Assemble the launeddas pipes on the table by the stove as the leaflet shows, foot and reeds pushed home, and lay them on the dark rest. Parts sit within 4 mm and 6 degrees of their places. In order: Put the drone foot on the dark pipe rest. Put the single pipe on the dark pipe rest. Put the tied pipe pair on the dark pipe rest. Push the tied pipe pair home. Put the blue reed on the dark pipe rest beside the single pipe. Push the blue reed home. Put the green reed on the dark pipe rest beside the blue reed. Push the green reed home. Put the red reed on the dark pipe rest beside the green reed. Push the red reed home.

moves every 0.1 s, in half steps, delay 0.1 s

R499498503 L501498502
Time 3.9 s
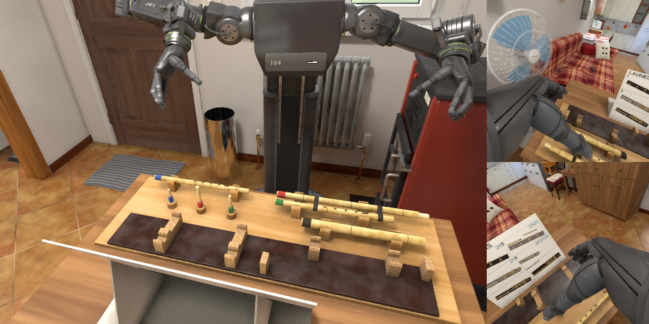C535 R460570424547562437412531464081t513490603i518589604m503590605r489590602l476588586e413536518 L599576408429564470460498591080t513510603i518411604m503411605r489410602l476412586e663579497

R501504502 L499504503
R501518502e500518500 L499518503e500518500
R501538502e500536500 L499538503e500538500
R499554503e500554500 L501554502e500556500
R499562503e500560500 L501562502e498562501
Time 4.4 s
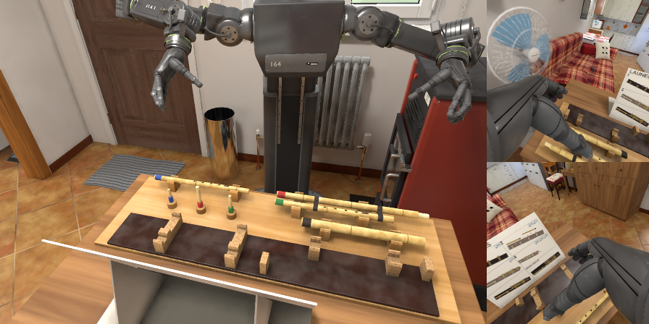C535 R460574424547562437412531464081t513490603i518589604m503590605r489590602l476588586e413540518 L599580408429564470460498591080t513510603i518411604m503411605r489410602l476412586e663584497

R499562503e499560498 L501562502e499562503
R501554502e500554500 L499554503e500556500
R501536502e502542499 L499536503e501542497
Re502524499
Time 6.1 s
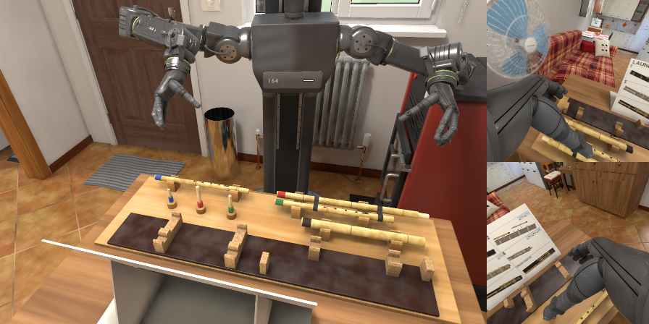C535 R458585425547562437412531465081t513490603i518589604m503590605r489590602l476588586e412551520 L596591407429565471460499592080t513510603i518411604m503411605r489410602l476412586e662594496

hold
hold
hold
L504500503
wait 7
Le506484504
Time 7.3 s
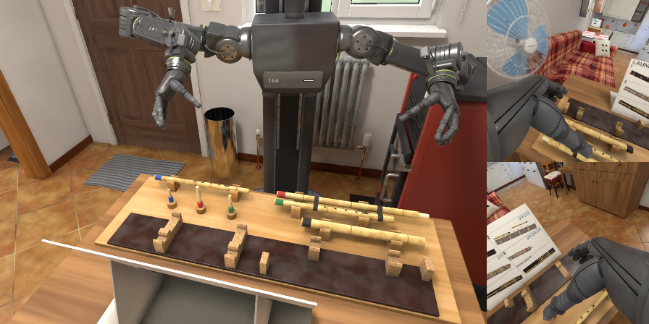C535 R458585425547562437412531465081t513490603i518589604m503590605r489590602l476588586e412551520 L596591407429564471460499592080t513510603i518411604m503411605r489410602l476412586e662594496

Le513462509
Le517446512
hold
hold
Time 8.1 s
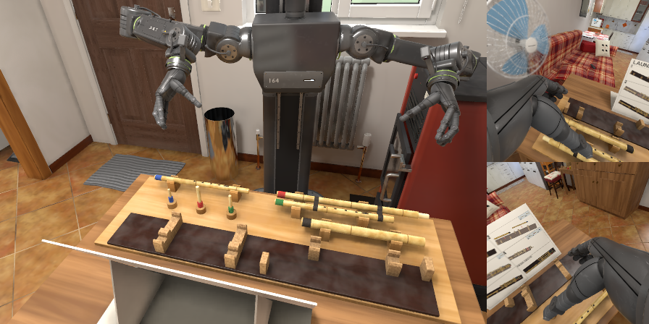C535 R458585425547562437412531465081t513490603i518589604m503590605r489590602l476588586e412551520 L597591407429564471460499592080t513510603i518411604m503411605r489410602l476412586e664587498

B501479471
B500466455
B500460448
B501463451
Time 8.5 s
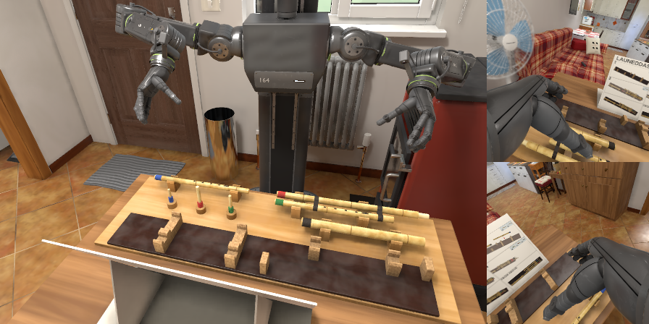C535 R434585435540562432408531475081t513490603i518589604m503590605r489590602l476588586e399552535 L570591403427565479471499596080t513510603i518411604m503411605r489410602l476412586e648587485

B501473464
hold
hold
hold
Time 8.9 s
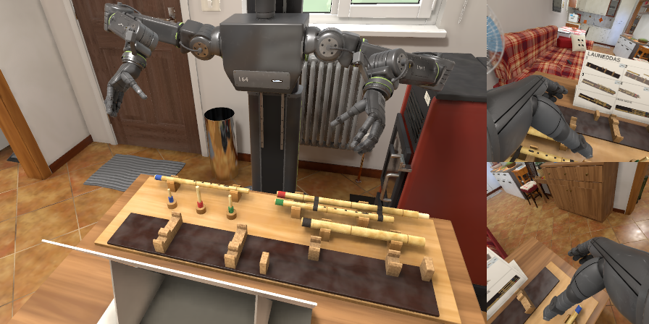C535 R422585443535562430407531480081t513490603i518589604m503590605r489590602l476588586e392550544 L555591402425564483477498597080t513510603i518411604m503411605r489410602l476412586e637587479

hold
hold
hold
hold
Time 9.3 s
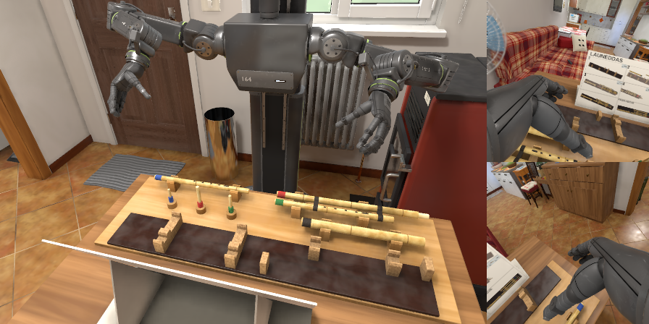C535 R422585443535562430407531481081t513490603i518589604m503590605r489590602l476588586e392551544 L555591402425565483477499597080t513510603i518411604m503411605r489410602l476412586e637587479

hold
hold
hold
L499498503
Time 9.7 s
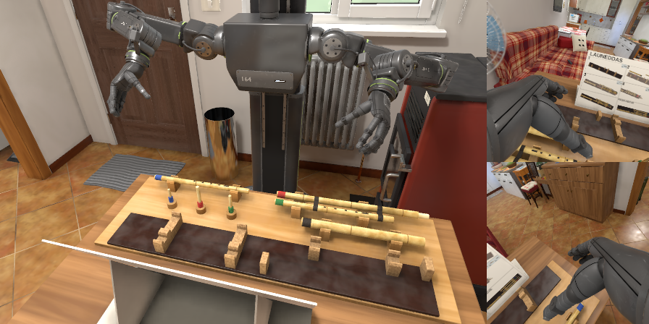C535 R422585443535562430407531481081t513490603i518589604m503590605r489590602l476588586e392551544 L555591402425564483477499597080t513510603i518411604m503411605r489410602l476412586e637587479

hold
hold
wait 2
Li501500500r500509501l500502501
Lm501500500r500536496l502520506
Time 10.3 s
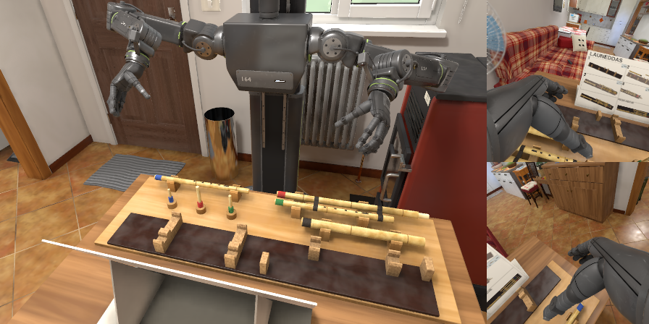C535 R422585443535562430407531481081t513490603i518589604m503590605r489590602l476588586e392551544 L555591402425564483477499597080t513510603i518411604m503411605r489416603l477414587e637587479

Li502500500m502500500r502554473l505545497
Lr502544457l506552473
Lr502520462l504533460
hold
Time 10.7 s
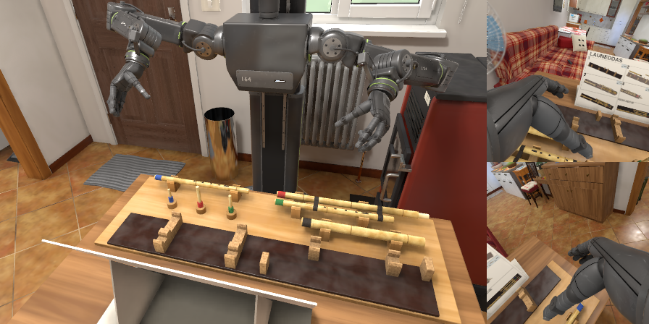C535 R422585443535562430407531481081t513490603i518589604m503590605r489590602l476588586e392551544 L555591402425564483477499597080t513510603i520411604m505411605r491467564l482468565e637587479

Ll500500488
Lr500500498l500499497
Lr500500498l500499498
Ri501500500r500491501l500498501
Rm501500500r500464495l502480506 Lr500500498
Ri502500500m502500500r502446473l505455497
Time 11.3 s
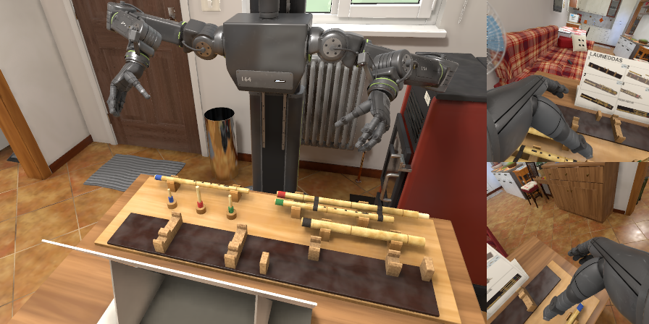C535 R422585443535562430407531481081t513490603i518589604m503590605r489584603l476586587e392551544 L555591402425564483477499597080t513511603i520411604m505411605r491467557l482467551e637587479

Rr502457456l506448473
Rr502480463l503468461
Rl501490471
Rl500500486
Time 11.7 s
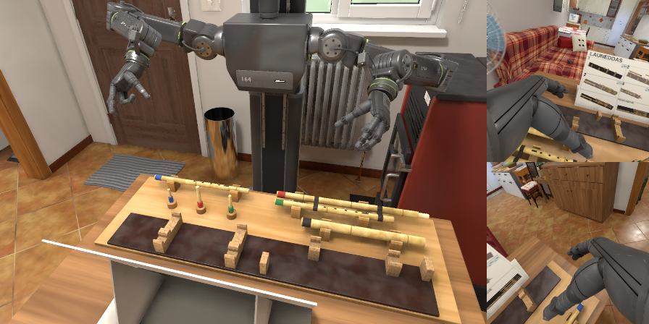C535 R422585443535562430407531481081t513489603i520589604m505590605r491533560l481533555e392551544 L555591402425564483477499597080t513511603i520411604m505411605r491467556l482467550e637587479

Rr500500496l501500495
R497502504
R489512505500496504500r500500498
R474530511502490513500r500500499
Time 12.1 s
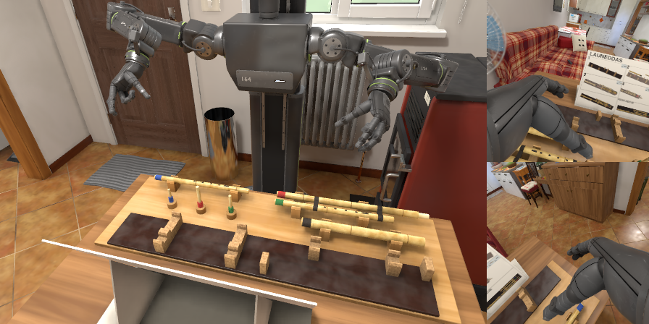C535 R421586443535562430407530480081t513489603i520589604m505590605r491533557l482533550e392552544 L555591402425564483477499597080t513511603i520411604m505411605r491467556l482467550e637587479

R463556516504482522500e488578526
R462588519506474530500e490608530
R480616514510462538500e496642522 Le500502500
R515638504511448544500e504676504
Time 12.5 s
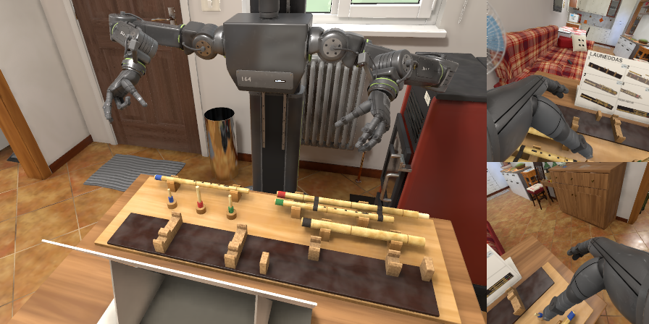C535 R416598445534569436407518469081t513489603i520589604m505590605r491533556l482533550e390568549 L555591402425564483477499597080t513511603i520411604m505411605r491467556l482467550e637587479

R562646489510434551500e518692482
R610640474505424555500e536696455
R652616460498416559500e551686432
R681586455491414558500
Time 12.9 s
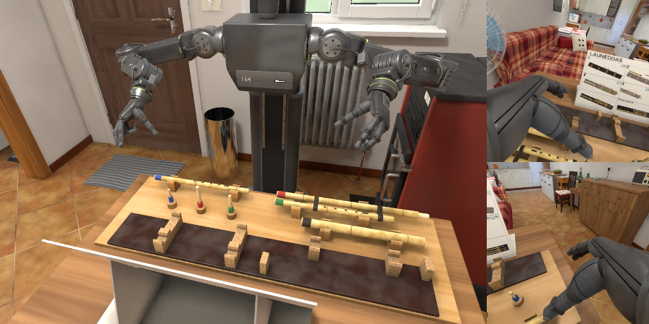C535 R425618444534580451420498440081t513489603i520589604m505590605r491533556l482533550e395598544 L555591402425565483477499597080t513511603i520411604m505411605r491467556l482467550e637587479

R686552456485420555500
R670526464481432547500
R633508476483448538500
R586500488487466524500
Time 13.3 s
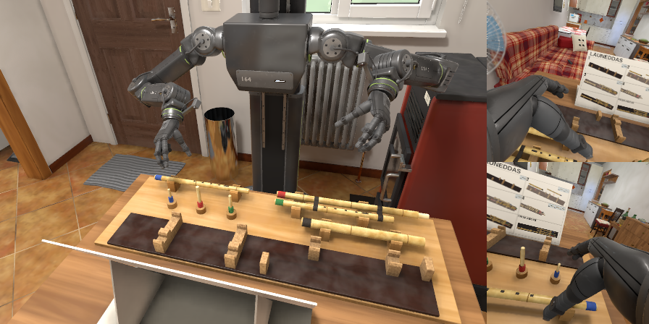C535 R453628437528587459456473414081t513489603i520589604m505590605r491533556l482533550e404617530 L555591402425564483477499597080t513511603i520411604m505411605r491467556l482467550e637587479

R543498496
hold
hold
hold
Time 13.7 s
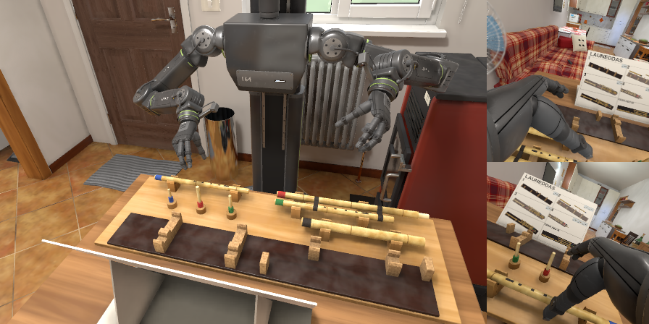C535 R461628436526587458468467411081t513489603i520589604m505590605r491533556l482533550e406619527 L555591402425564483477499597080t513511603i520411604m505411605r491467556l482467550e637587479

hold
hold
hold
R497498504
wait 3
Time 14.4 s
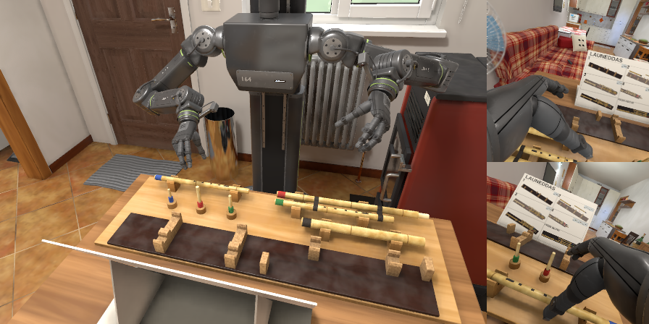C535 R461628436526587458468467411081t513489603i520589604m505590605r491533556l482533550e406619528 L555591402425564483477499597080t513511603i520411604m505411605r491467556l482467550e637587479

R501502502t500502500i500496501m500498500 L502506499497502495500t500498501i500504501m500502500
R501504502499500503500t500507501i500490501m500493500 L506516495494506487500t500493501i500510501m500507500
R501508502500500504500t500512501i500486501m500488500 L510528488491508478500t500489501i500514501m500512500
R501508502t500515501i500488500m500488500 L512536483488510470500t500488501i500512500m500512500
R501510502502500504500t500513500i500489500m500488500 L513546480484512463500t500488500i500511500m500512500
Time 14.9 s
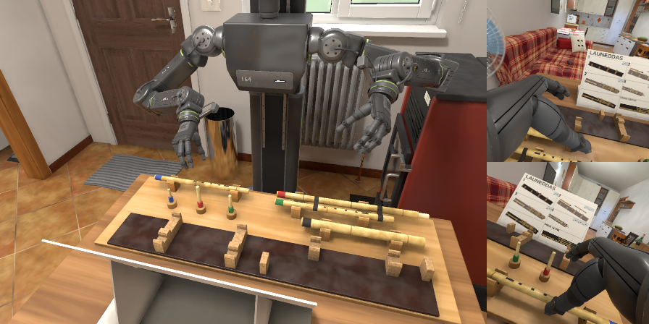C535 R461629436524587458468466411063t513501605i520575606m505579605r491533556l482533550e407619528 L557595400431571483481505598064t513500605i520425606m505422605r491467556l482467550e637586479

R501510502502500504500t500512500i500489500m500488500 L515552477482516460500t500488500i500511500m500512500
R499510503502500504500t500513500i500489500m500488500 L515556477482516455500t500489500i500510500m500512500
R499510503500500504500t500512500i500490500m500488500 L516556474481516453500t500490500i500505500m500505500
R499510503500500504500t500503500i500494500m500495500 L516558474481516453500t500496500i500503500m500505500
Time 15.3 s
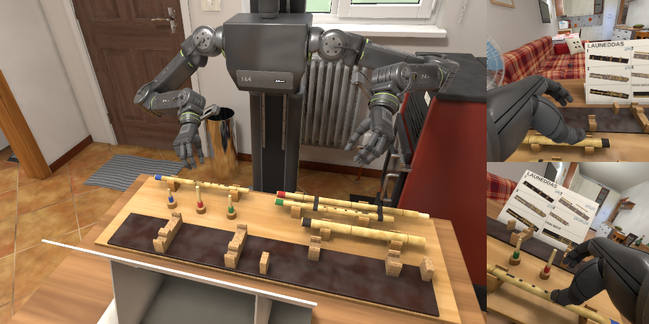C535 R461630436523588459469466411034t513516605i520562606m505564605r491533556l482533550e407620528 L560604396448583481492517598038t513487605i520437606m505435605r491467556l482467550e636588477

R501508502500500504500t500503500m500495500 L516558474481518453500t500497500m500504500
R501508502t500502499i500497499m500498499 L514560475481518453500t500498499i500503499m500503499
R501508502502500504500t501512497i499493498m500494498r500500498l500500498 L515558477479516454500t501488498i500507499m500506499r500500498l500500498
Rt500501500i500499500m500499500r500501499l500500499 L515560477480516456500t500499500i501500500m500501500r500500499l500501500
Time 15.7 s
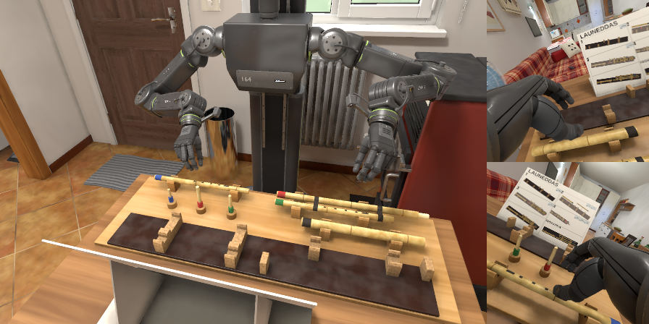C535 R461632436521589459470466411027t513519604i520558605m505560605r491533556l482533550e408620528 L562613392466591477505527596032t513483604i520439605m505438605r491467556l482467550e634592475

Rt500508498i500497499m500496499r500501498 L515558477480516456500i500498501m500499501
Rt499496501i501504501m500501501r500500501l500500501 L513560478483514462500
Rr500500501 L510560479486512467500i500499500m500499500
Rm500502501 L505558484
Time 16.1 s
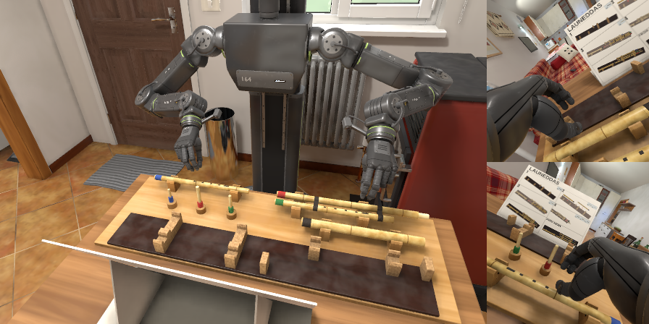C535 R461632436520589460470466411021t513524603i520556605m505557605r492534555l482533550e408621527 L565622387485594469521533592031t513482604i520438606m505438606r492467555l482468550e632596474

L501552488496504488500
L499534494
hold
L499506503
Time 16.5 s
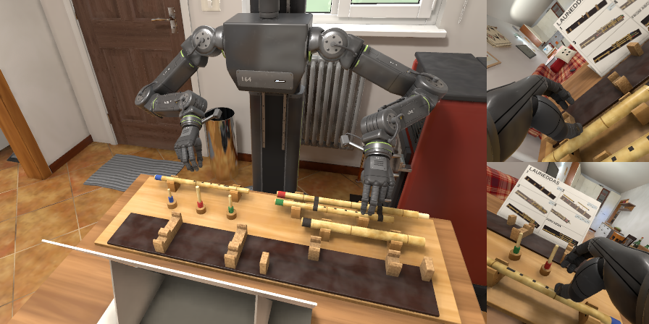C535 R461632436520589460470466411026t512520604i520558605m505558605r492534556l482533550e408621527 L566631385491594467525534591031t513483605i520439605m505439605r492467555l482468550e630600473

L499500503
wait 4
L499496503
hold
hold
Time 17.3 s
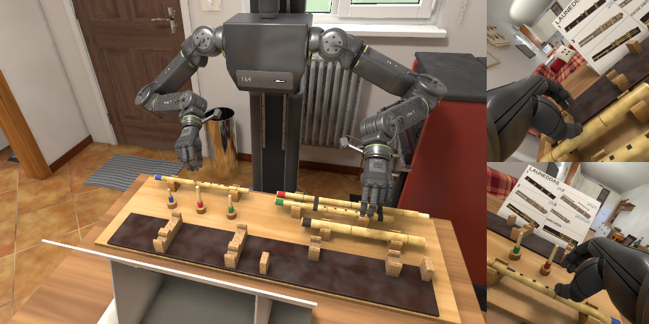C535 R461632436520589460470466411026t512520604i520558605m505558605r492534556l482533550e408621527 L566631385491594467525534591031t513483605i520439605m505439605r492467555l482468550e630600473

hold
R502516499500500504500 L500518500
R503534496501500511500 L498538496
R504552491504500516500 L498560492
R505560488504500518500 L496570488
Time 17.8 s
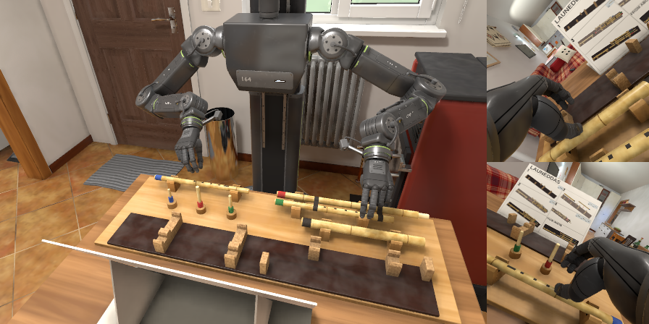C535 R461637435516590460472466411026t512520604i520558605m505558605r492534556l482533550e409622527 L566635384491594467525534591031t513483605i520439605m505439605r492467555l482468550e629603474

R505560488504500518500 L497568490497500499500
R503550492504500516500 L496558493
R502532495 L496538497
hold
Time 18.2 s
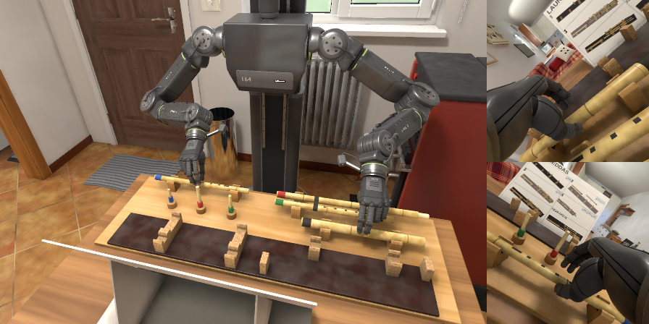C535 R462645433509592462475465410026t512520604i520558605m505558605r492534556l482533550e413626526 L565645383491594467526534590031t513483605i520439605m505439605r492467555l482468550e626609474

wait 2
R499500503
hold
Rt500504500i500495500m500495500 Lt500495500i500505500m500505500
hold
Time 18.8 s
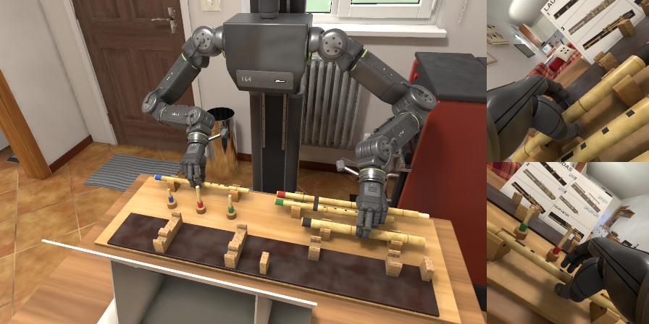C535 R462646433507592462475465410026t512521604i520558605m505558605r492534556l482533550e413626526 L565646383491594467525535590031t513483605i520439605m505439605r492467555l482468550e626609474

Rt500504500i500495500m500495500 Lt500495500i500505500m500505500
Rt500503500i500495500m500495500 Lt500495500i500506500m500505500
Rt500503500i500495500m500495500 Lt500496500i500505500m500505500
Rt500503500i500494500m500495500 Lt500501500m500505500
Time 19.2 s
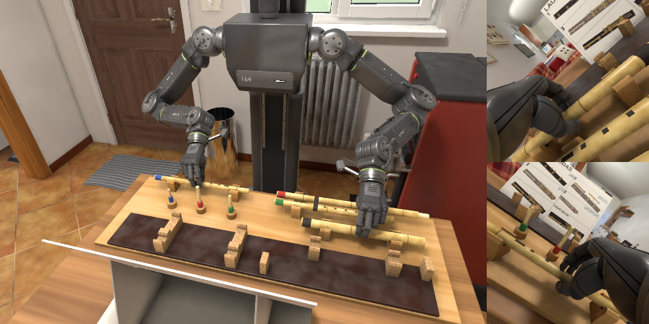C535 R462646433507592462475465410014t512525604i520552606m505552605r492534556l482533550e413626526 L565646383491594466525535590019t513477605i520445606m505445605r492467555l482468550e626609474

Rt500499500i500497500m500495500 Lt500496499i499502499m500501499
Rt501503499i499498499m500499499 Lt501490497i499503498m500502498r500499498l501499498
Rt501508498i499496498m500498498r500500498l500500498 Lt501485496i499504498m500503498r500500497
Rt501513496i498494497m500496497l501500498 Lt501487496m500504498
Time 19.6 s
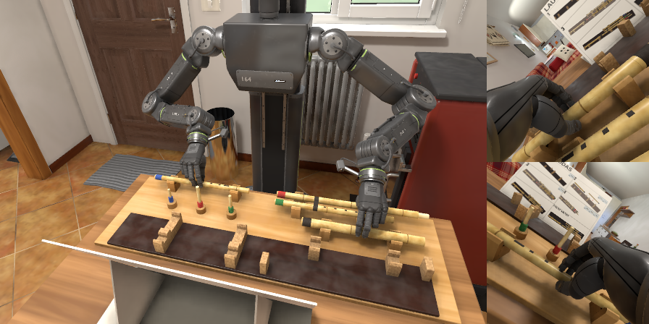C535 R462646433507592462475465410012t513525604i520550606m505549606r492534556l482533550e413626526 L565646383491594467525535590018t513477604i520446605m505446605r492466554l482467549e626609474

R501488502t501512497r500500497 L501490502t501489497i499506499m500505498r500500498l501500498
R500470500i499494498m500495498l501501498 L501478502r500500498
R500444500r500500498e490484476 L501466502i499507498r500500498l500500498
R497422499m499495498r500500498l500500498e487478464 L500460500
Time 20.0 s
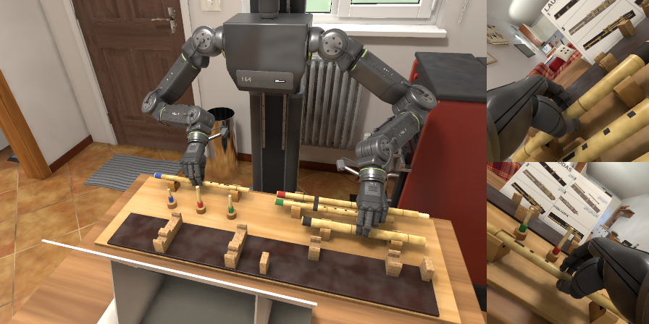C535 R462643433508592462475465410010t512527604i520549605m506549605r492534552l483533547e413625525 L565644383491594467525535590017t513475604i520446605m506446605r492467551l483467547e626608474

R499404489r500500498l500500498e490476449 L499458498m499506498r500500498l500500498
R502394472e497474428 L495460494
R510406444r500500498l500500498e508472409 L491464487
R516436411498500501500e525478398 L487472478m500505498r500499498l500499498
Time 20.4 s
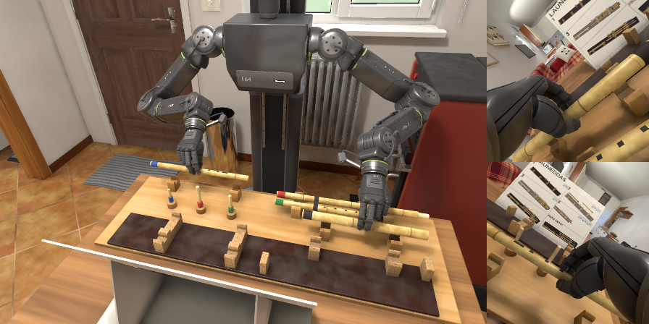C535 R462629430507592462475465410010t512527604i520549605m505549605r492534551l482533545e412621515 L565638382491594466525535590017t513476604i520446605m505446605r492467549l482467545e627606472

R521466385496500502500e541488399 L484482472
R522484370r500501498l500501499e554492402 L479490468
R522498366496500500500e559492408 L481496467
R519508368496500500500e561490416 L479496466
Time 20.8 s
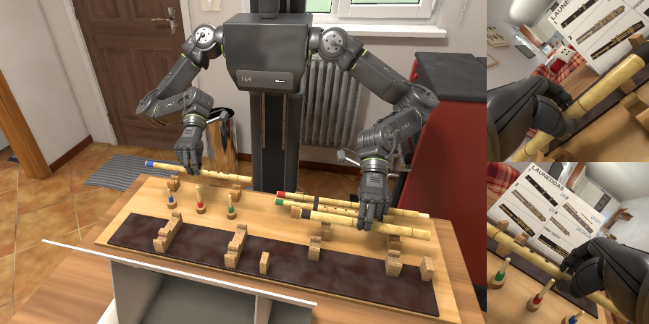C535 R466623409507592462475464410010t512527604i520549605m505549605r492534548l482534544e419619499 L562636376491594467525534590017t513476604i520446605m505446605r492466548l482466543e623608468

R514518368e560488423 L480496465r500499499l500499499
R507530371496500500500e559486430 L479498466
R502536378 L481498467
R498540389 L480500470
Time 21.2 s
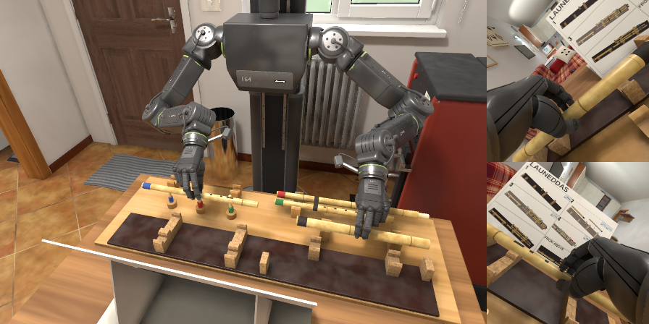C535 R467626390507592461475464410010t512527604i520549605m505549605r492535548l482534543e428617487 L559636371491594467525534590017t513476604i520446605m505446605r492465547l482465542e617610464

R497542410 L483506475
R498544434 L488516486
R499546458 L495518494
R498548479
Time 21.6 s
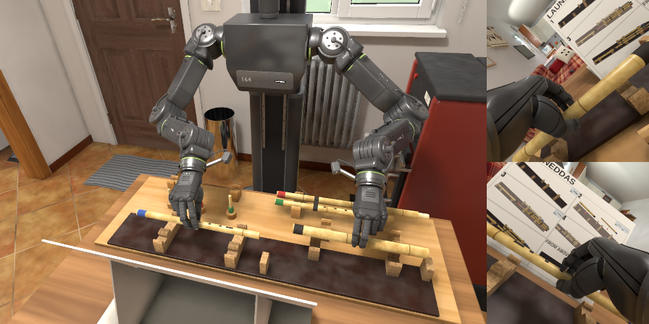C535 R467634375507592460475463410010t512527604i520549605m505549605r492535548l482534543e436615480 L557638367491594467526534590017t513476604i520446605m505446605r492465547l482465542e614611461

R496540493
R498526501
hold
hold
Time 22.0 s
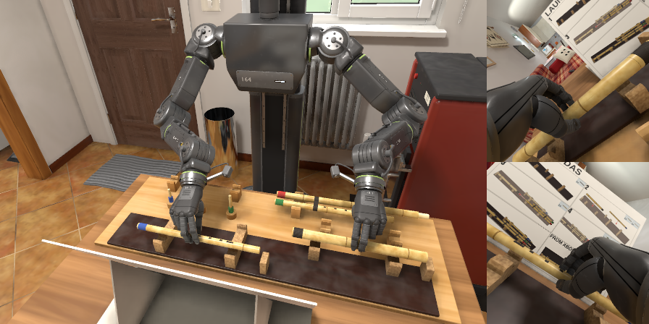C535 R467639374507591460475463411010t512527604i520549605m505549605r492535548l482534543e437617481 L557639367491594467525535590017t513476604i520446605m505446605r492465547l482465542e614612462

hold
hold
R496508502499502498500 L496510502
R494518501498502496500 L494520501501498497500
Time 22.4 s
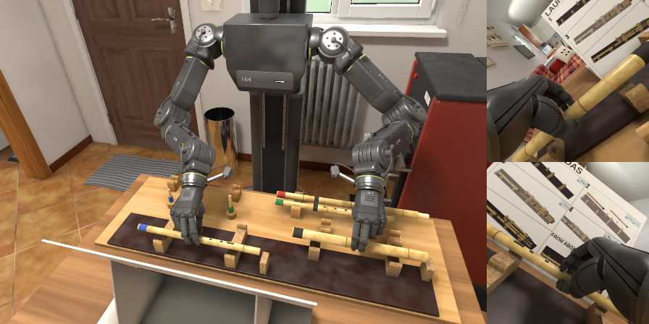C535 R467639374507591460475462411010t512527604i520549605m505549605r492535548l482534543e438617481 L557639367491594466525535590017t513476604i520446605m505446605r492465547l482465542e614612462

R494526501 L494530501
R495528503 L496528502
R497522504 L499520503499500498500
hold
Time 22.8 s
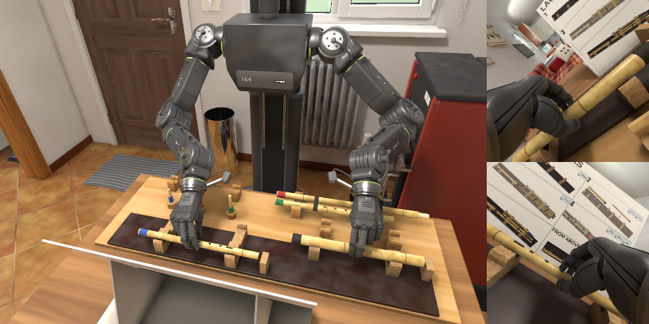C535 R467644374508591459474462411010t512527604i520549605m505549605r492535548l482534543e438619482 L557644366492594467525534591017t513476604i520446605m505446605r492465547l482465542e612614462

hold
hold
hold
Rt500506498i499497499m500498499 Lt500494498i500503499m500502499
R501498502t500499500i500499500m500499500 L501498502t501500500i500501500m500501500
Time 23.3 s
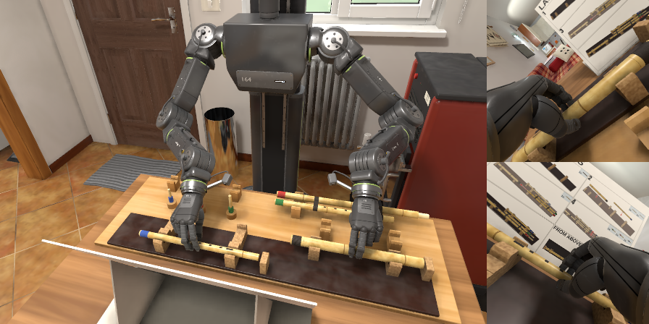C535 R467644374508591459474462411010t512527604i520549605m505549605r492535548l482534543e439619482 L557644366492594467525534591017t513476604i520446605m505446605r492465547l482465542e612614462

Ri500501500m500501500 Lt500501500i500499500m500499500
Rt500498500i500502500m500502500 L501496502t500501500i500498500m500498500
R498486505t500498500i500503500m500503500 L500486504t500502500i500497500m500497500
R497472508t500497500i500503500m500503500 L499470507t500502500i500497500m500497500
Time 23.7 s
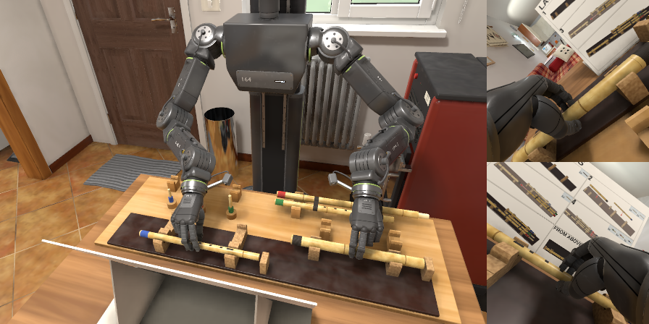C535 R467644374508591459474462411015t512524604i520552605m505551605r492535548l482534543e439619482 L557644366492594467525534591022t513478604i520444605m505444605r492465547l482465542e612614462

R496450513t500494500i500508500m500508500r500500502l500499502e479482495 L499450516t500508500i500491500m500492500r500501502l500501503
R491434518501500497500t501496500r500499505l500499504 L502436526504502503500t500513500i500487500m500487500r500501505
R477428529501498493500 L505440551513502509500t500516500i500484500m500484500r500501504l501502505e540460509
R455434540501496488500r500500502 L512454577524504517500m500488500l500501502
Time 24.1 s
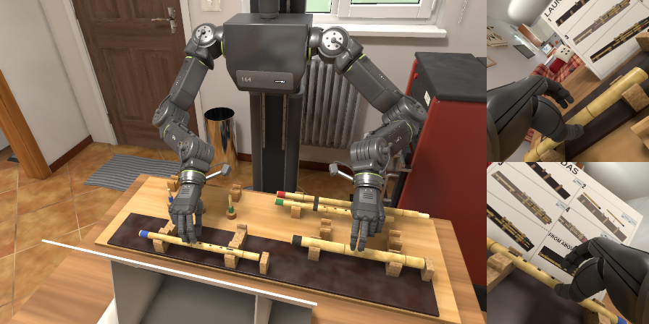C535 R466635376509591459473463411027t513520604i520559605m505559605r492534552l482533547e434616482 L557636370491594468525533591046t513490604i520431605m505431605r492466551l482466546e616610462

R427452554499492480500m500501500r500500502l500500501 L514472600532506524500r500499503l500500501
R402472564499490476500l500500501 L516484613536508527500i500498500r500500503l500500501
R384486571498490470500l500500501 L516488617538508528500
R376492575497488468500r500500502l501500502 L514492614538508528500r500500502
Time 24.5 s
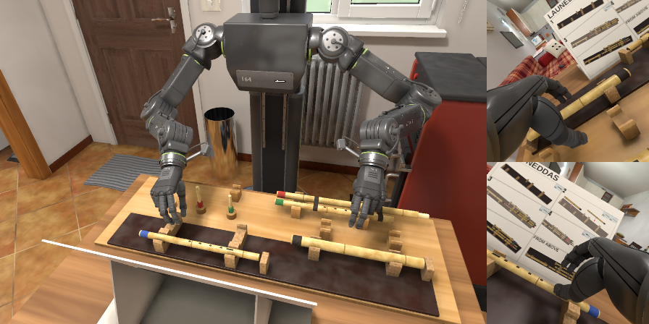C535 R453629385521589460473466410028t513519604i520559605m505559605r492534554l482533548e421615492 L559632387477596485525520595059t513497604i520425605m505425605r492466554l482467548e627602470

R375496576499488467500 L513498603535508525500l500500501
R375496576499488467500 L509506585531506522500l500500501
R378496574499488467500 L504522558l501500502
R382496572498488470500 L498532532513502509500
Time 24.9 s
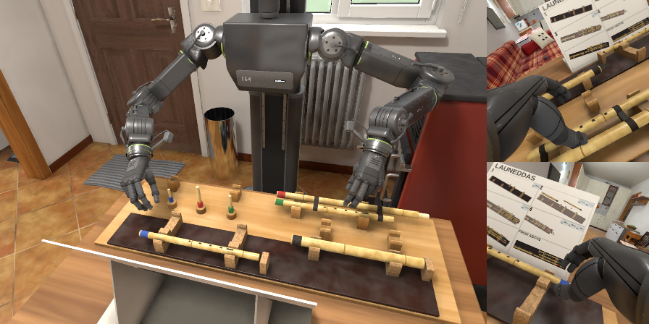C535 R432629398541583462474471408028t513519604i520559605m505560605r492534555l482533550e407611508 L561634402465594503526507596059t513497604i520425605m505425605r492466555l482467549e635591477

R392496565497490472500 L498528514
R403496557498492474500
R422496546498494479500e475476544
R442494536498496483500
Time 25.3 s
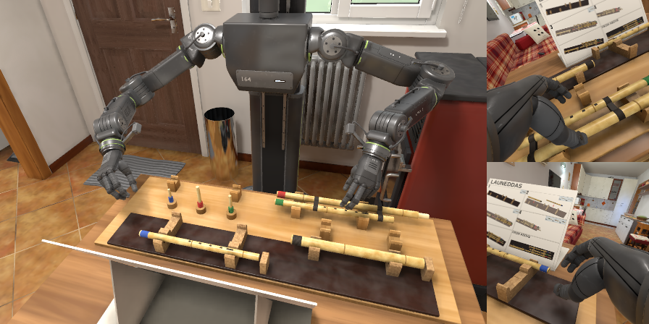C535 R419628406553576463474473407028t513519604i520559605m505560605r492534555l482533550e400606519 L560637403464593505526505596059t513497604i520425605m505425605r492466555l483467550e635592477

R464496522 L499500503
hold
hold
hold
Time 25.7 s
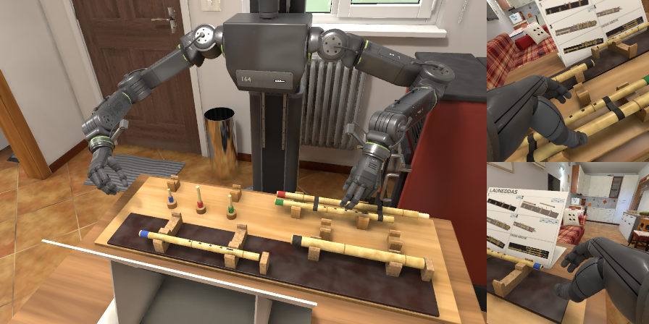C535 R414628409556574463474474407028t513519604i520559605m505560605r492534555l482533550e399605521 L560637403464593505527505596059t513497604i520425605m505425605r492466555l483467550e635592477

hold
hold
hold
R502500504
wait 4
Rt500497501i499505501m500497498
Rt500488502i498514502m499486489
Rt500478501i495523500m499478474
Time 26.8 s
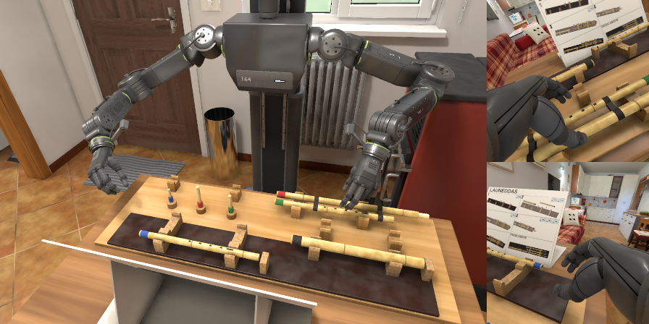C535 R415628409556574463474474407035t513512606i519569607m504550598r492534555l482533550e398605521 L560637403464593505527505596059t513497604i520425605m505425605r492466555l483467550e635592477

Rt500475498i494523497m500481467
Rt500482497i495516497m501492473
Rm501499483
Rt500496499m501500492
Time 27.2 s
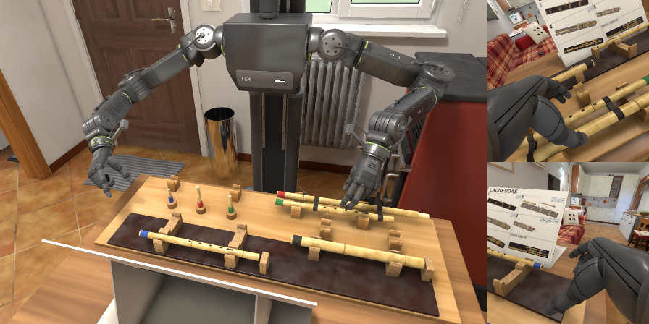C535 R415628409556574463474474407060t513491604i513589604m505537565r492534555l482533550e398605521 L560637403464593505527505596059t513497604i520425605m505425605r492466555l483467550e635592477

hold
hold
hold
R503506501t500504501i499490502 L499512503
R504514503t500509501i499485501 L496524502
